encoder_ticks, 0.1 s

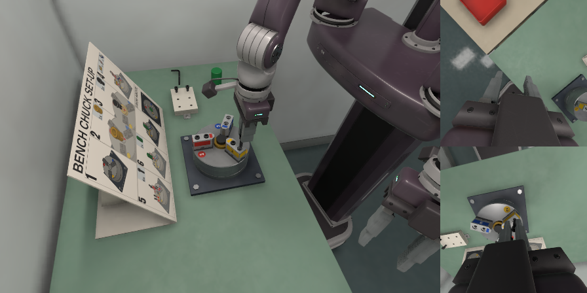R joints -30 27 34 88 1 31 -142, 406 13 166, 0 1 -100, 16 99 1, 12. L joints 30 2 33 128 -13 -2 13, 337 348 229, 31 17 -94, 49 -87 1, 48. Torso joints 813. Base. Camera 633 372 624, -26 -58 -77, -93 37 4
1707,2361,2429,3046,2058,2403,435,12,2392,2067,2420,3499,1895,2021,2193,48,813,0,0,2048

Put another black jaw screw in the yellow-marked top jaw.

1708,2365,2429,3043,2058,2403,428,0,2392,2068,2420,3499,1895,2021,2193,48,813,0,0,2048
